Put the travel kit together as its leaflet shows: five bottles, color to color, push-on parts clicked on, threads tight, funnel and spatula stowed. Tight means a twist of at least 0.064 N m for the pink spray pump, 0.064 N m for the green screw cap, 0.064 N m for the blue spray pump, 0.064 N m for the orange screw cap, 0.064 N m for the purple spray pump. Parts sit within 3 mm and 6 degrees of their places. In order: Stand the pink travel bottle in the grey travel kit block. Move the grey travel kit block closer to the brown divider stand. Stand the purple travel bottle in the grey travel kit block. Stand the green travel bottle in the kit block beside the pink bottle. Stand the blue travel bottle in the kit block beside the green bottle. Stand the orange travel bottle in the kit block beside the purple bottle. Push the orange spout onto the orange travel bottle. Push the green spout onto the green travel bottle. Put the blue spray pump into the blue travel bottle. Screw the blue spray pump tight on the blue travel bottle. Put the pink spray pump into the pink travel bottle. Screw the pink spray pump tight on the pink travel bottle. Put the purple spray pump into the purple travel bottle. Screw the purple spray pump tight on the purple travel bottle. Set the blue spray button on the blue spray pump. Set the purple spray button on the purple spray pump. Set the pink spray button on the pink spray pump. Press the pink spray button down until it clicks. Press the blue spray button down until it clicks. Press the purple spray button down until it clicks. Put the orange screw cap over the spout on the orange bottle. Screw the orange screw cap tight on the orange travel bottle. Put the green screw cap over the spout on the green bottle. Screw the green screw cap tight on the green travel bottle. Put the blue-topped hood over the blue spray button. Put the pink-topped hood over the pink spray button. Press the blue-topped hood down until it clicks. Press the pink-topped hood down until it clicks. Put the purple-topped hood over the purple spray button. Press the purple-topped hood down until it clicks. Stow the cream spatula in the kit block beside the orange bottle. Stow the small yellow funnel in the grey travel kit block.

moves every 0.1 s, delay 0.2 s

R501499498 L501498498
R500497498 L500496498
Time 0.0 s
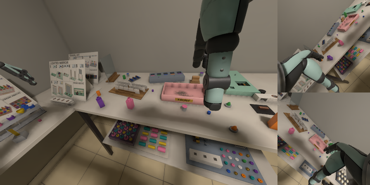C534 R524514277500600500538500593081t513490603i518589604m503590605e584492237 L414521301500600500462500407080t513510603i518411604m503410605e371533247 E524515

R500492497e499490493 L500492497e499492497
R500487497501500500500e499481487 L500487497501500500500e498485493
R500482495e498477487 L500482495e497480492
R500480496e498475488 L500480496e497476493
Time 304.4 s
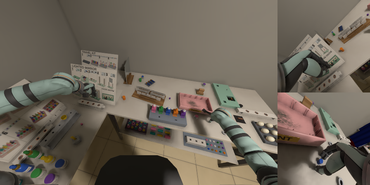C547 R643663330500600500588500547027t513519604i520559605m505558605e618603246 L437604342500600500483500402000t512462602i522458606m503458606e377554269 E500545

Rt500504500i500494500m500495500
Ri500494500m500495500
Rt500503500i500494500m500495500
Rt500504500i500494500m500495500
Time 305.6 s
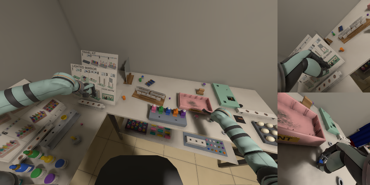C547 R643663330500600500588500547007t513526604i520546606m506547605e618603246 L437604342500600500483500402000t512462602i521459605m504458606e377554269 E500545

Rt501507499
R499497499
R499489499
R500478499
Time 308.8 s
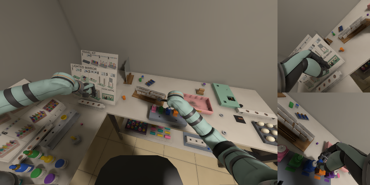C547 R561633345500600500553500585007t513527605i521546606m506547605e595610270 L437604342500600500483500402000t512462602i520459605m504458606e377553269 E500545

hold
hold
Lt500500499i500501500
R501499499
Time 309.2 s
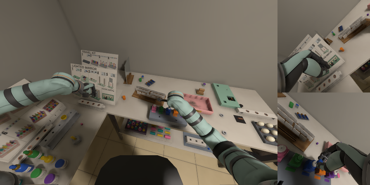C547 R561633345500600500553500585007t514527605i521546606m506547605e595610270 L437604342500600500483500402000t512462602i520459605m504458606e377553269 E500545

hold
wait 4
R501501500 Li499502499
R502503501
R501502500
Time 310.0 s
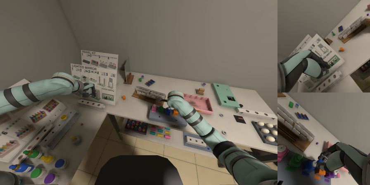C547 R561633345500600500553500585007t514527605i521546606m506547605e595610270 L437604342500600500483500402000t512462601i521459605m504458606e377553269 E500545

R501502499
R501502499
R500501499
R500500499
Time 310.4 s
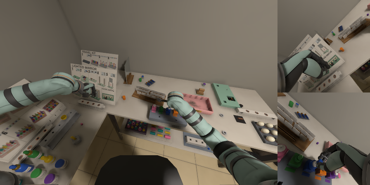C547 R561635345500600500553500585007t514527605i521546606m506547605e596610269 L437604342500600500483500402000t512462601i520459605m504458606e377553269 E500545

hold
hold
hold
Lm500501500
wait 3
R501498499t500505498m499498499 Lt500499500
Rt500502500i500499500m500499500
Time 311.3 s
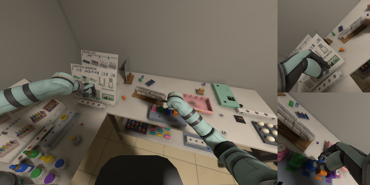C547 R561636345500600500553500585007t514527605i521546606m506547605e596610269 L437604342500600500483500402000t512462601i520459605m504458606e377553269 E500545

Rt500499500i500501500m500501500
Rt500499500i500502500
Rt500498500i500502500m500502500
Rt500498500i500503500m500503500
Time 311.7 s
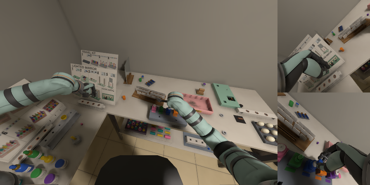C547 R561635345500600500553500585009t513526605i521547606m506547606e596610269 L437604342500600500483500402000t512462601i520459605m504458606e377553269 E500545

Rt500495500i500507500m500507500 Lm501501499
Rt500494500i499510499m500509500
Rt500496500
Rt500499500
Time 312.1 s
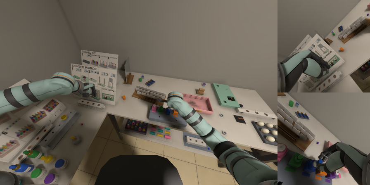C547 R561635345500600500553500585017t513522605i521552606m506552605e596610269 L437604342500600500483500402000t512462601i520459605m504458606e377553269 E500545

Ri500501500
hold
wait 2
R500489499 Lm499501500
R501479501t500499500i500502500m500502500
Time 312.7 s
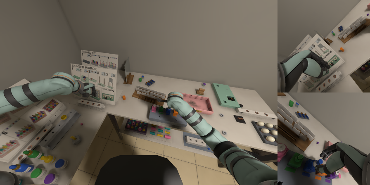C547 R561635345500600500553500585025t513520605i520558605m506558606e596610269 L437604342500600500483500402000t512462601i520459605m505458605e377553269 E500545

R505477510500498500500e502491513
R509479521500496500500
R514485534500494500500
R517491544501492500500
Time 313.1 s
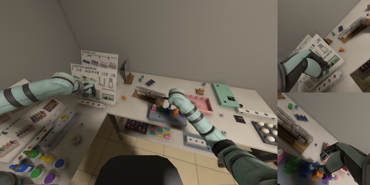C547 R562629347500600500551500586027t513520605i520559605m506559606e596608272 L437604342500600500483500402000t512462601i520459605m504458606e377553269 E500545

R519493547501491500500
R519493547501491501500
R518493543501492501500 Lm501501499
R516493537501493500500
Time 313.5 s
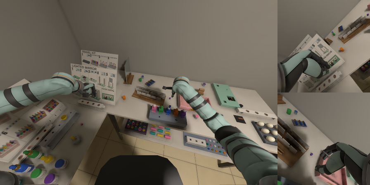C547 R569624365501600499541500591028t513519605i520560605m506560606e598598283 L437604342500600500483500402000t512462601i520459605m504458606e377553269 E500545

R512494528501495500500
R508496519501496500500
R504498509 Lt500500499
Lt500500499
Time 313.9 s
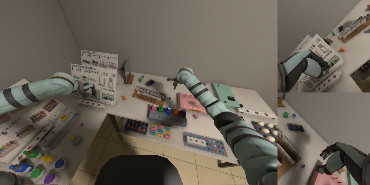C547 R575622382500600499532501595028t513519605i520560605m506560606e597589292 L437604342500600500483500402000t512462601i520459605m505458606e377553269 E500545

R501499498501500500500 Lt500499500
Lt500500501
L500499499
R500505499e496508501 L500504499t500499500e501507502
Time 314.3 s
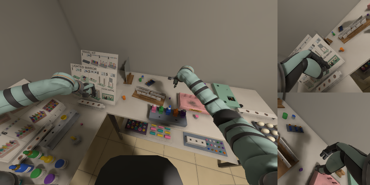C547 R576622385500600500530500595028t513519605i520560605m506560606e596587293 L437604342500600500483500402000t512463601i520459605m505458605e377553269 E500545

R500514499e492523501 L501513499e500517503
R500521500e489534501 L501521500499500500500e500524504
R500523500e488536501 L500522500e499525503
R500520499500500500500e488534501 L500519500t500500499e499522502
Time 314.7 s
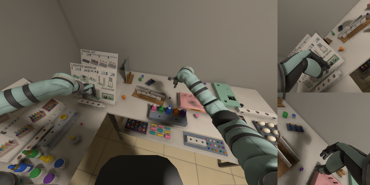C547 R576623384500600500530500595028t513519605i520560605m506560606e595589292 L437605341500600500483500402000t512463602i520459605m505458605e377554268 E500545

R500513498e488532501 L500514498501500500500i500501500e498518502
R501504498e488524502 Lm499501500e498511501
Re491510502
hold
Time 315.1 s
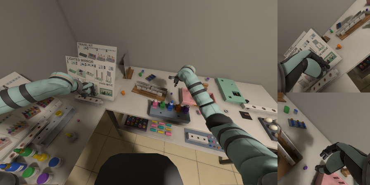C549 R576623380500600500530500595028t513519605i520560605m506560606e590595288 L437604338500600500483500402000t512463601i521459605m505458605e377554265 E500545

R500498498 Li499501499
Lt500499500
hold
R500506500 L496503497500496500500t500502501i500498501m500498500
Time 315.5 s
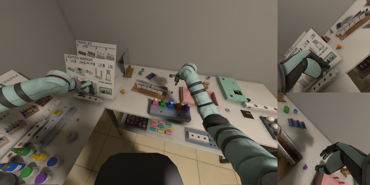C549 R576621380500600500530500595028t513519605i520560605m506560606e588596288 L436602337500600500483500402000t512463601i521460605m504459606e376553265 E500545

R501516500 L490508494500490500500t500512502i502491502m501490501
R502526500 L485511491500486500500t500520502i500484501m500483500
R502532500501499500500 L482513489500483500500t500519501i500482500m501483500
R501530500 L481514489500482500500t500511500i499488499
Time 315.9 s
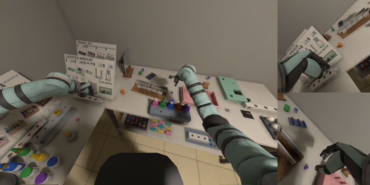C549 R576624380500600500530500595028t513519605i520560605m506560606e588597287 L434604336500600500490500401000t512465602i521456606m504456606e376553263 E500545

R502523500 L481514490500482501500t500504500
R501513500 L480514490500482501500m501499500
L480515489500482501500t501500501
L481515489500482500500
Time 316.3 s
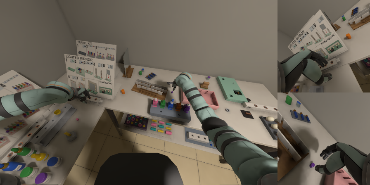C549 R577637381500600501529500596028t513519605i520560605m506560606e587599286 L426611332501600500517500401030t512483603i520440605m505439606e374554259 E500545

L482514489500483500500
L481514489500482501500
L481514490500482501500t500499501
L481514490500482500500m500500499
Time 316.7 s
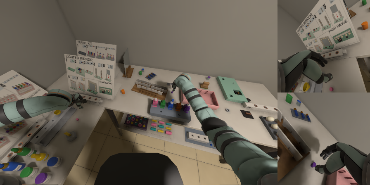C549 R577639381500600501529499596028t513519605i520560605m506560606e587599285 L417618327501600500543500410030t513483604i520440605m505439606e373555256 E500545

L481514489500482500500
L481514489500483501500t500499500
L481514490500483501500
L483516491500483500500
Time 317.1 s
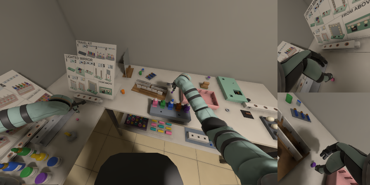C549 R577639381500600501529499596028t513519605i520560605m506560606e587599285 L408625323501600500567500425030t513482605i520440605m505440605e373558254 E500545

L485520491500485500500
L490520493500491501500
L496517497500496501500
L500510499500499500500
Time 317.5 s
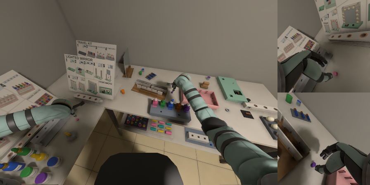C549 R577639381500600501529499596028t513519605i520560605m506560606e587599285 L400633319501600500583500444029t513481605i520440605m505440605e373562253 E500545

hold
hold
hold
hold
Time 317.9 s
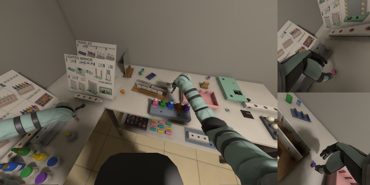C549 R577639381500600501529499596028t513519605i520560605m506560606e587599285 L399639319500600500585500447029t513481605i520440605m505440605e374565253 E500545

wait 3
L501498499
hold
hold
R501505498499499500500 L501504500
R501511498 L500511501
R501515498 L500515500
R501515498 L501516499
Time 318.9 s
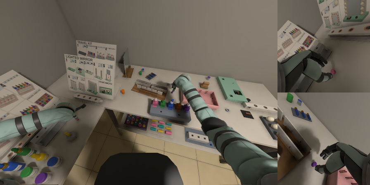C549 R577641381500600500528500596028t513519605i520560605m506560606e587599286 L399641319500600500585500447029t513481605i520440605m505440605e375567254 E500545

R501514498 L500513499
R500511499 L500510499
R500505499 L501505499
hold
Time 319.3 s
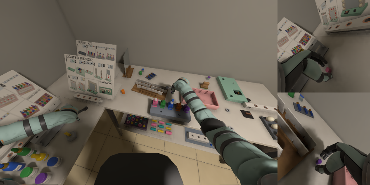C549 R577648380500600500528500596028t513519605i520560605m506560606e586600285 L399647319500600500585500447029t513481605i520440605m505440605e376571254 E500545

hold
Rt500504500i500497500m500496500 Lt500497500i500503500m500502500
Rt500506500i500494500m500494500 Lt500495500i500505500m500504500
Rt500506500 Lt500495500i500505500m500504500
Rt500505500i500494500m500494500 Lt500495500i500505500m500504500
